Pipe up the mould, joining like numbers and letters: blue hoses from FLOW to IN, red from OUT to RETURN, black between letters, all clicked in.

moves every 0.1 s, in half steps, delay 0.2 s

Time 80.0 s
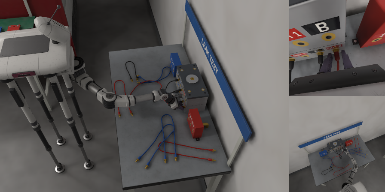C550 R561892556565575510515500401029e434840530

R467426495
R457408497502498501500
R450402507502494501500
R451414532499486502500
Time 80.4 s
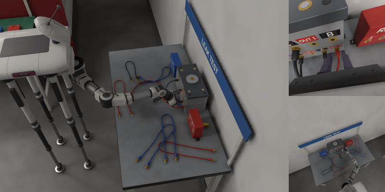C550 R554878555565575510515500401029e429832525

R458442573498470504500
R465472610499458506500
R472496626499452506500
R475506630497450505500
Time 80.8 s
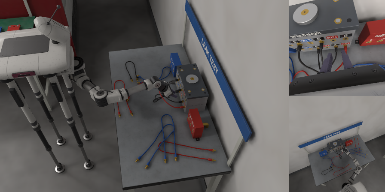C550 R545864569560577522534500406029e425826524

R475508630497450505500
R475506630497450505500
R473508629496450505500
R473508629496450505500
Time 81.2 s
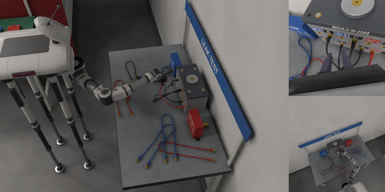C550 R539866597545580540567500425029e433829530

R473508629496450505500
R472508626496450503500
R473508625495450502500
R474510623495452502500
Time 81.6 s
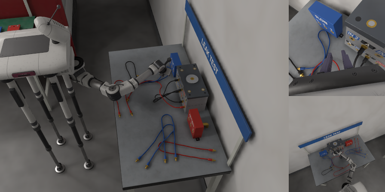C550 R533867625525582551590500456029e445832543

R476518619495454502500
R481534600496460500500
R492558567497470501500
R502574537498482499500
